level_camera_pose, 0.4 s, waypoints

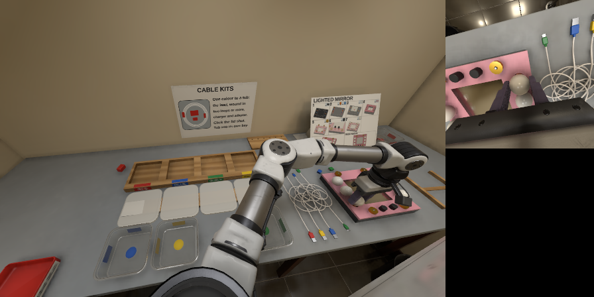R 506 514 314, 0 100 1, -99 1 -16, 39. Base. Head -20 40. Camera 575, 0 64 77, 100 0 0
R626628329500600501401501484039 B500500500 E500500

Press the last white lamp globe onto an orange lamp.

R626632329500600501401501484031
